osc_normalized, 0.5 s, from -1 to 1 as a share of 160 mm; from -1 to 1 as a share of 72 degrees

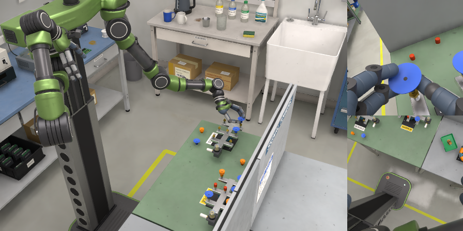R 234 -231 1605, 32 22 -92, 47 -88 -5, 126, tips 0 -75 146, 12 74 147, -12 74 147. L 645 493 983, 89 -3 -46, -23 -90 -38, 12, tips 0 17 145, 12 -16 146, -12 -8 146. Base. Camera 1125 -1133 2285, -39 70 -61, 88 47 -3

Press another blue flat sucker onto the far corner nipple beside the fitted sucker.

[0.000, 0.000, 0.000, 0.000, 0.000, 0.000, -1.00, 0.000, 0.000, 0.000, 0.000, 0.000, 0.000, 0.000, 0.000, 0.000, 0.001, -0.003, -0.099, 0.005, 0.008, 0.000, 1.00, 0.000, 0.000, 0.000, 0.000, 0.000, 0.000, 0.000, 0.000, 0.000, 0.000, 0.000, 0.000]
